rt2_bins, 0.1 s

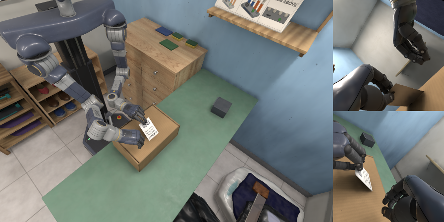R 563 -95 958, 13 17 -98, 62 75 22, 3, tips 15 38 124, 21 55 125, 4 56 125, -12 57 122, -28 59 109. L 501 13 958, 80 25 -55, -58 7 -81, 0, tips 14 -44 124, 23 -54 125, 5 -54 125, -10 -43 56, -22 -42 51. Base. Camera 893 -340 1769, -35 50 -79, 75 66 8

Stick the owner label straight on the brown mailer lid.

0 130 143 125 127 128 132 248 128 128 128 128 128 128 128 128 128 128 128 128 128 128 128 125 128 122 128 131 128 254 128 128 128 128 128 128 128 128 128 128 128 128 128 128 128 128 128 128
